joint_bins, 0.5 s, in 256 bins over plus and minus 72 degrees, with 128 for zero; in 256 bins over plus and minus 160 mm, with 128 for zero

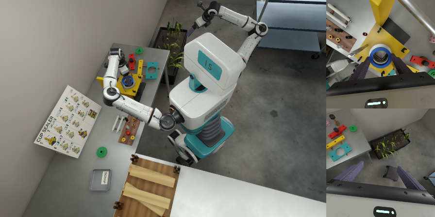R joints 132 76 -104 111 -88 87 -145, 484 -381 284, 50 0 -87, 0 -100 0, 128. L joints 113 30 -111 74 -69 87 -60, 552 208 166, 0 0 -100, 99 -15 0, 79. Torso joints 252. Base. Camera -279 421 1209, 41 -22 -89, -62 -78 -9

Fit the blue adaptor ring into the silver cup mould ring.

128 128 128 128 128 128 128 255 124 129 127 132 125 123 129 139 128 128 128 128
